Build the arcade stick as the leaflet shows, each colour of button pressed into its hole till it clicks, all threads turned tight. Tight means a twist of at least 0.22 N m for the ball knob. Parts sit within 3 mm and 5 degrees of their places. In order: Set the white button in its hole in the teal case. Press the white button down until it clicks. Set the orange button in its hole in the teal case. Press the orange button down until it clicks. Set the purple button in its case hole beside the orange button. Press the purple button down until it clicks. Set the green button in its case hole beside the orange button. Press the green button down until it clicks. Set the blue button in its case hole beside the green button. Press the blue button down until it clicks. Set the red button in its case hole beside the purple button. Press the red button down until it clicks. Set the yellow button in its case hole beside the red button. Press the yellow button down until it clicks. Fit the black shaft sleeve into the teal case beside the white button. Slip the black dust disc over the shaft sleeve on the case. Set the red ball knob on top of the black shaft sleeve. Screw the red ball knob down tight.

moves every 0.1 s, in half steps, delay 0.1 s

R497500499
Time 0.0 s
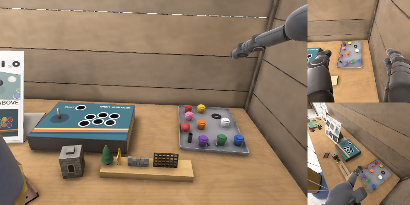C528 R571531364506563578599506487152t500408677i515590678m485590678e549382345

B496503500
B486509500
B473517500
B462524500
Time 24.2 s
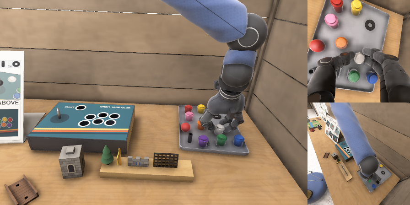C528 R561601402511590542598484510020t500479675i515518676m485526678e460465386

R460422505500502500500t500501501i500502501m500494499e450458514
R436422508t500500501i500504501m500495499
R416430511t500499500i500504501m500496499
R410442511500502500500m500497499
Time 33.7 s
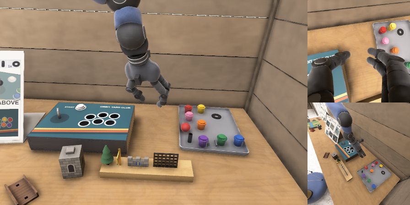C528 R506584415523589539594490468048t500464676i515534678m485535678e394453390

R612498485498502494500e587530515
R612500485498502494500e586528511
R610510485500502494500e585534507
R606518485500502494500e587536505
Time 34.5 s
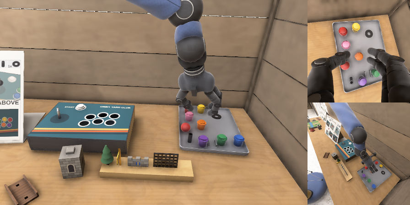C528 R547592411530588537592483466048t500464676i515534678m485535678e424466393

hold
hold
hold
hold
R499500498
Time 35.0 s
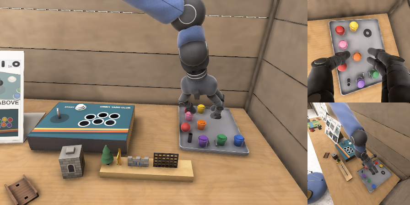C528 R547592410530588537592482466048t500464676i515534678m485535678e424466393

hold
R498502499
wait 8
R501498496
hold
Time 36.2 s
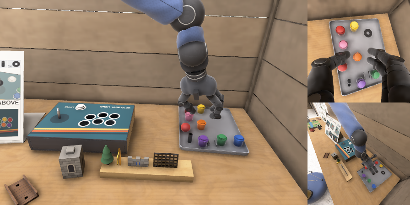C528 R547593411530588537592482466048t500464676i515534678m485535678e424466393

hold
hold
R503522497
R508544498t500503500i500496500m500495499
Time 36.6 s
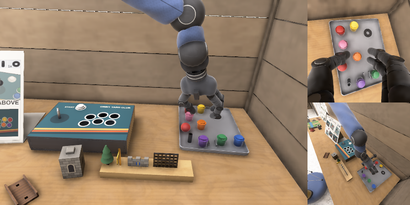C528 R547594410530588537592482466048t500464676i515534678m485535678e424467393

R506552498t500507500i500494500m500493499
R503544497t500506499i500496499m500495499e515522500
R497526497t500502500i500498500m500498500
Rt500504501i500496501m500496501
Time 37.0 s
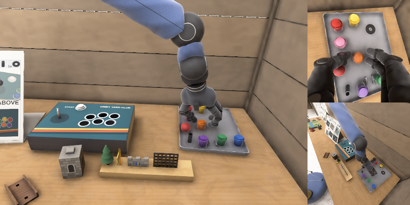C528 R548603411530588537592483466037t500470676i515530677m485529677e427471392

R499500496t500503501
Rt500504500i500495500m500496500
Rt500508498i500494498m500494498
Rt500510497i500492498m500492498
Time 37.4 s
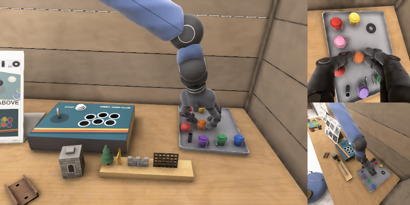C528 R548603410530588537592482466028t500474676i515524678m485525678e427471392

R499494498m500493498
R495466497t500505498i500497499
R484438496t500503499i500501500m500494498
R460422493500498500500t500501500m500495499
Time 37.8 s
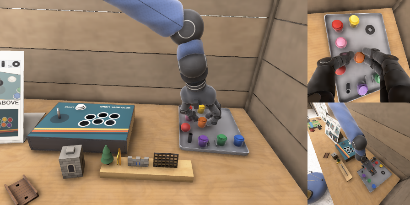C528 R546596410530588537592482466023t500477676i515519676m485526678e424468393

R437422489t500500501i500503501m500496499e440448502
R419430486500496500500e427446498
R411442486500494500500t500501500
R403460486500494500500i500502500m500497499
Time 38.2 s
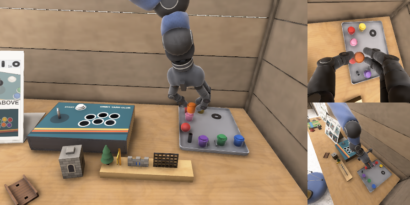C528 R531581408530588538593482468026t500475677i515522677m485525678e408457392

R396476484500494500500m500498500
R393490482501494502500t500501500i500501501e410476484
R391498483499494502500i500501501e412482481
R393500483498494501500t500500499e406486477
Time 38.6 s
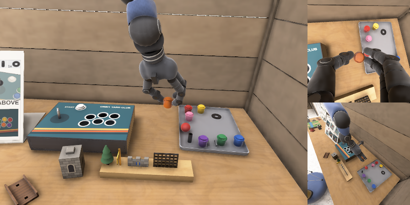C528 R508578405528588539594482472027t500475677i515523678m485526678e388452389

R391500483500494500500e405486473
R391500483501494502500
R391500483500494500500t500501500
R393502482498494501500t500504499i500498499m500497499
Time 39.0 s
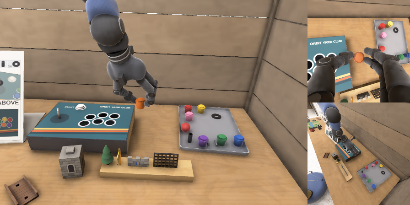C528 R485578402526588541596482477028t500474676i515524678m485525678e367450382

R391502483498494501500m500496499e400492454
R394504484500494500500e405490450
R398510483500494500500e406502448
R419524486t500502500
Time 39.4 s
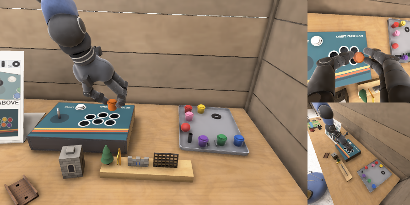C528 R463579399525588541596482481026t500475676i515522677m485525678e345449371

R443536491
R472528496501498502500
Ri500501500m500497499
Rt500501499m500498499
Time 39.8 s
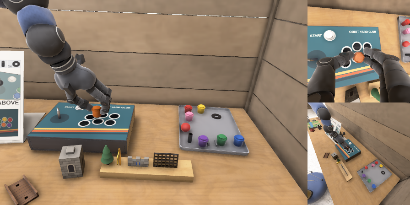C528 R455584398524588542597483482026t500475677i515522677m485525678e338454367

Rt500501500
Ri500501501
Rt500502499i500499500m500496499
Rt500503499
